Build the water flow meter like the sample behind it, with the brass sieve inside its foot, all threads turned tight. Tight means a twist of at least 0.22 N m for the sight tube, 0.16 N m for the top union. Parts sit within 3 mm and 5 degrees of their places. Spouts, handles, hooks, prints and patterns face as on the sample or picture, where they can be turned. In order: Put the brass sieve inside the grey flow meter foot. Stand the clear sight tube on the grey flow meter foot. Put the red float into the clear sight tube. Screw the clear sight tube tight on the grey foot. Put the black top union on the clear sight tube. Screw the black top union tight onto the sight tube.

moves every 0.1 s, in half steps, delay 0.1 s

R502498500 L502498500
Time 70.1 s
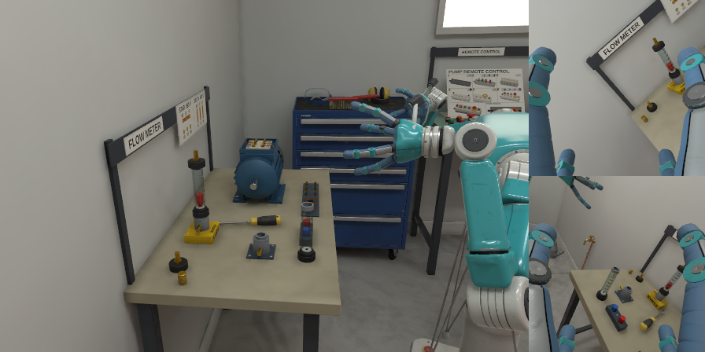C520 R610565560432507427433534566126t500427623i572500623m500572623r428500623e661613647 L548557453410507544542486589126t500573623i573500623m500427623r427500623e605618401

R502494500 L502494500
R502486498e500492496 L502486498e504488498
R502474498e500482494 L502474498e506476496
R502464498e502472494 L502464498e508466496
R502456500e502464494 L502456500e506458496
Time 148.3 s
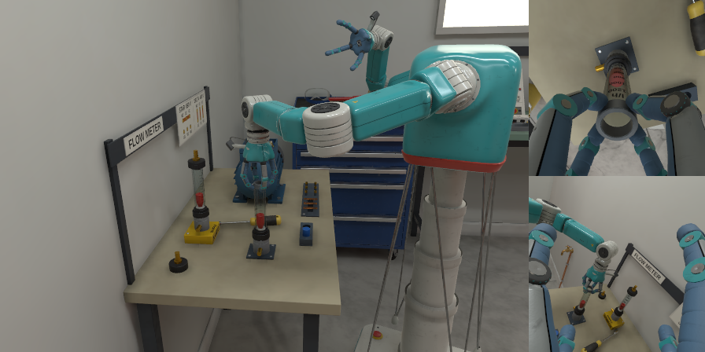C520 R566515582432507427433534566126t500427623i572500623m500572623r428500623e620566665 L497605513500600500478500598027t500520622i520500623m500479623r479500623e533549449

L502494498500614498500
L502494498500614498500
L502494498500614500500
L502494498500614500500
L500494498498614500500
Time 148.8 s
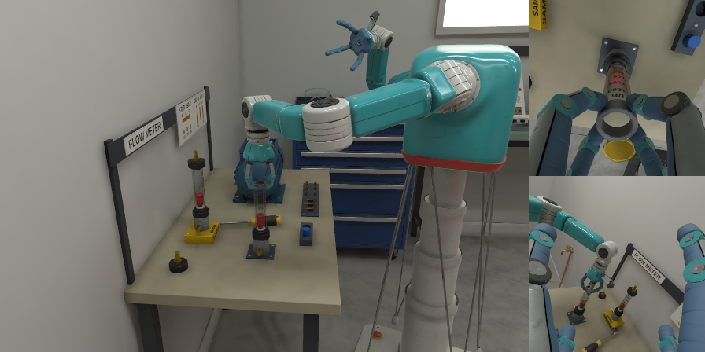C520 R566515582432507427433534566126t500427623i572500623m500572623r428500623e620566665 L497605513500600500573500568027t500520622i520500623m500479623r479500623e532546449

L500494498498614500500
L500494498500612500500
L500494498500614498500
L500494498498612500500
L500494498498600500500
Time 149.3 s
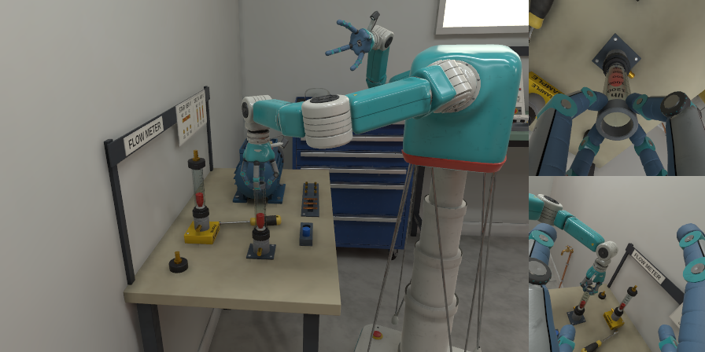C520 R566515581432507427433534566126t500427623i572500623m500572623r428500623e620566665 L497605513501600500596500472028t500520622i520500623m500479623r479500623e532545449

L500494498500584500500
L500494498500550500500
hold
Li465499475r537499473
hold
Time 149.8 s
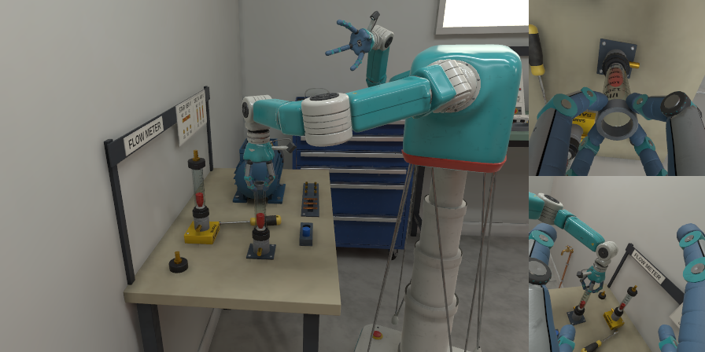C520 R566515581432507427433534566126t500427623i572500623m500572623r428500623e620566665 L497605513500600500572500431028t500520622i520500623m500479623r479500623e532544449

Lt500481490i472499483m500529482r529499482
L500496498t500493497i489500496m500511496r511500496
L500498498500504500500t500501500i501500500m500499500r499500500
Lt500502500i501500500m500498500r498500500
Lt500503500i502500500m500497500r497500500
Lt500503500i502500500m500496500r496500500
L502496500500500502500t500507500i507500499m500493500r493500500
L502488500502490506500t500505500i508500499
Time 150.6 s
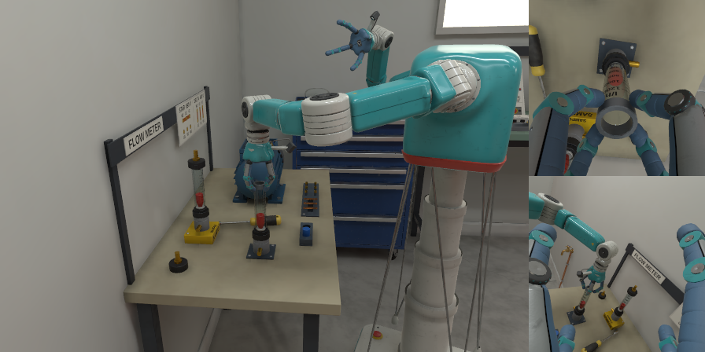C520 R566515581432507427433534566126t500427623i572500623m500572623r428500623e620566665 L497605513500600500571500430037t500525623i525500624m500475624r475500623e532544449

L502476498504478510500i505500500
L502460498503472512500
L500448498505470512500
L486448493507468514500
L471462487507468514500t500497501i496500500m500505500r505500500
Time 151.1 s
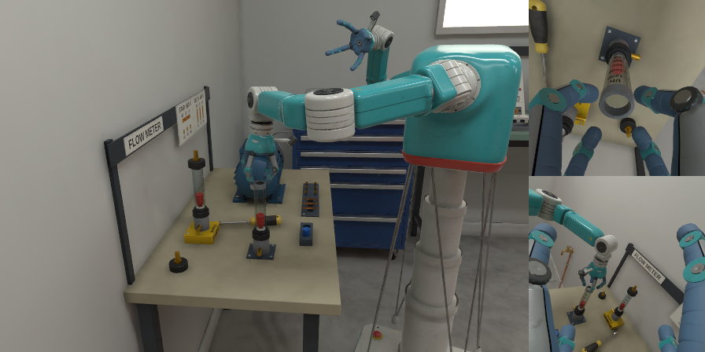C520 R566515581432507427433534566126t500427623i572500623m500572623r428500623e620566665 L496596513490599502584510447047t500529623i531500623m500470624r470500623e533539445

L449486477509468514500t500496501i495500500m500506500r506500500
L435514473509468514500t500496501i495500500m500506500r506500500
L427536468511466515500t500495500i495500500m500504500r504500500
L429548471511466513500t500495498i494500498m500506498r506500498
L429556471513466515500t500498500i497500500m500502500r501500500
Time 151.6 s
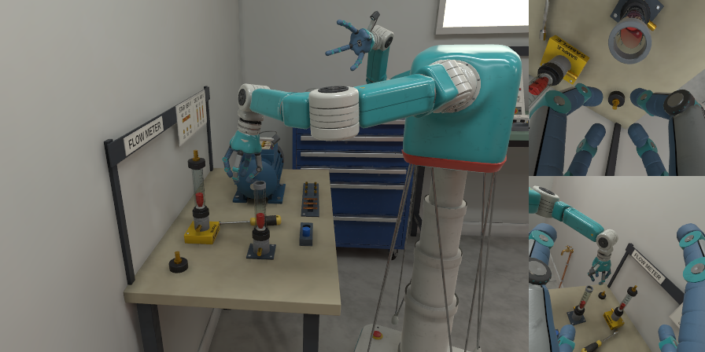C520 R566515581432507427433534566126t500427623i572500623m500572623r428500623e620566665 L480599506476597506594525477034t500524624i525500623m500476624r476500623e534542444

L433560473513466515500
L435562473515468515500
L437562473515468515500
L439564475515468513500
L439568475517468513500
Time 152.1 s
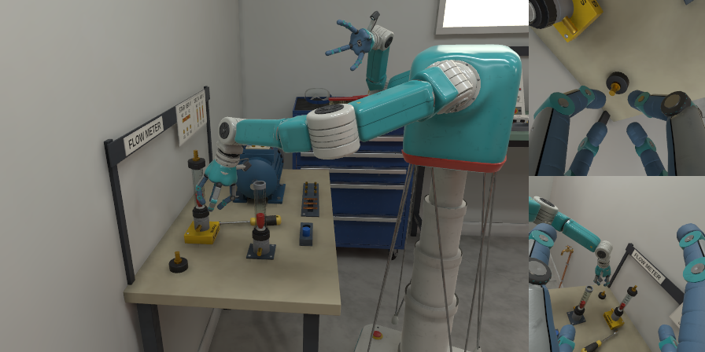C520 R566515581432507427433534566126t500427623i572500623m500572623r428500623e620566665 L463614500464593509593536507032t500523624i523500623m500478624r477500623e534550446

L441568477517470513500
L445570477517472513500
L453562482519472513500
L461554486519474513500
L476540491517476511500
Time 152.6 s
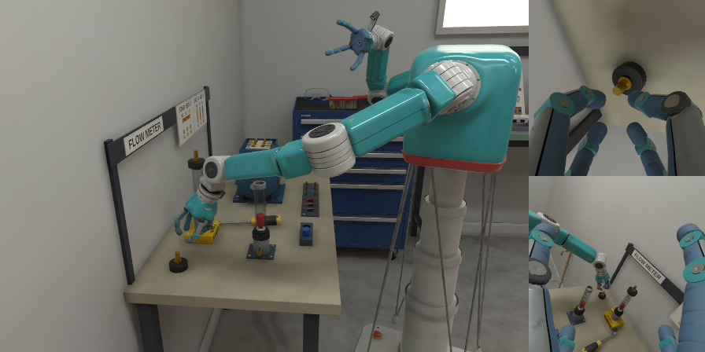C520 R566515581432507427433534566126t500427623i572500623m500572623r428500623e620566665 L446634494450586512581541541032t500523624i523500623m500478624r477500623e534565458

L488524495516478509500
L496508498510486506500
L500500498
hold
hold
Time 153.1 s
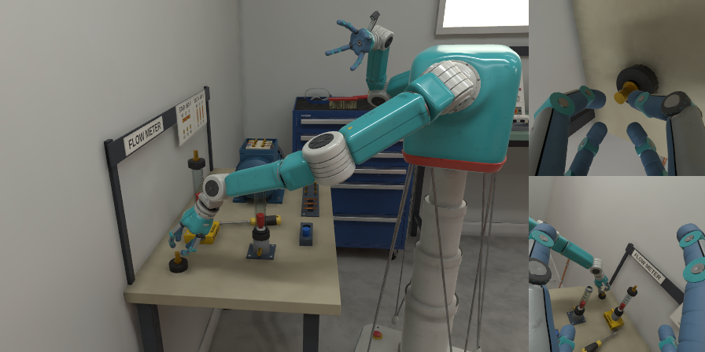C520 R566515581432507427433534566126t500427623i572500623m500572623r428500623e620566665 L444639494444582513573541555032t500523624i523500623m500478624r477500623e535568459

L498506502
L494518504
L490528506
L488532505502500500500t500495500i495500500m500505500r505500500
L490528506t500494500m500506500
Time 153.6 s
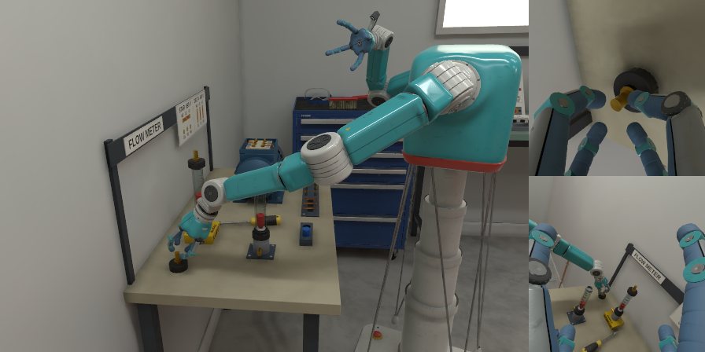C520 R566515581432507427433534566126t500427623i572500623m500572623r428500623e620566665 L442643494444582513573541555032t500523624i523500623m500478624r477500623e534569465

L496520504t500494500i494500500m500506500r506500500
L498508502t500494500i494500500m500506500r506500500
L500502498t500494500i494500500m500506500r506500500
Lt500494499i494500499m500506499r506500499
Lt500493499m500502499r506500499
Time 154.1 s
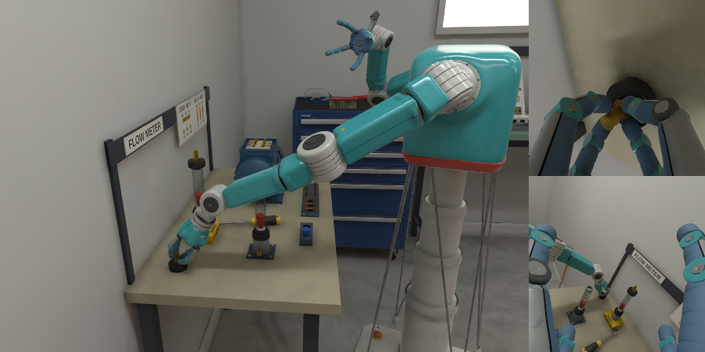C520 R566515581432507427433534566126t500427623i572500623m500572623r428500623e620566665 L440648495444582514573541555015t500513624i515500624m500485624r485500624e533572475

L502498500t500498499m500504498r504500498
Lt500493496i489500495m500512494r511500495
L502496500t500488493i482500490m500519490r518500490
L502486500500500498500t500485491i479500487m500523487r522500487
L502474500m500521487
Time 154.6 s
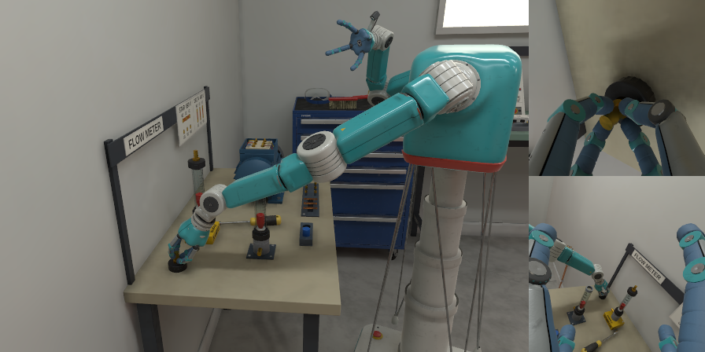C520 R566515581432507427433534566126t500427623i572500623m500572623r428500623e620566665 L440648495444582514573540555011t500512624i512500623m500487623r486500624e533571473

L504452500498500498500i481500489
L514434501498500496500t500489493i481500488r515500491
L532418504498500496500e508468416
L548412508498500496500
L557410513498500494500
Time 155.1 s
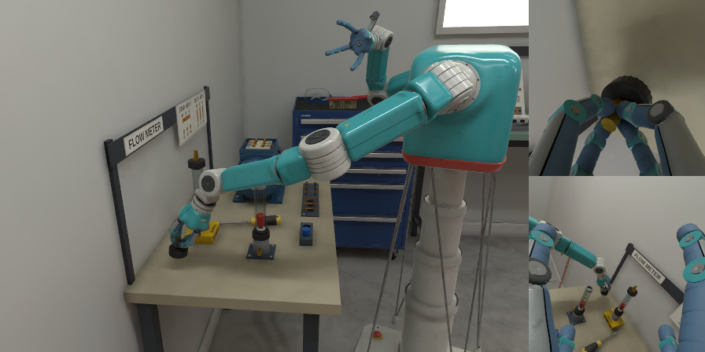C520 R566515581432507427433534566126t500427623i572500623m500572623r428500623e620566665 L444635496447584513574539555008t500509622i512500622m500488623r490500622e534565460

L561412517500500494500
L565416519500500494500
L567420517498500492500
L571420518498500492500t500489494i481499489m501521487
L571420520498500492500
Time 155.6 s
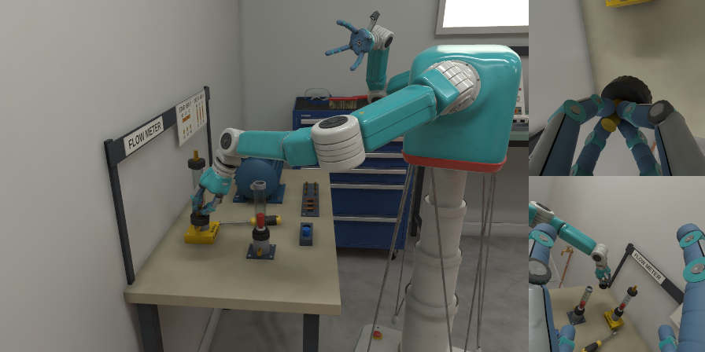C520 R566515581432507427433534566126t500427623i572500623m500572623r428500623e620566665 L462611499452587511576535554008t500509622i512500622m500488623r490500622e538551441

L573424520498502492500i481499489m501521487r514499491
L575428520500502492500i481499488m501521487r514499491
L579432518500500494500i481499488m502521487r514499491
L579438520498500494500i481499489m502521487r514499492
L577450520498500494500i481499489m502521487r514499492
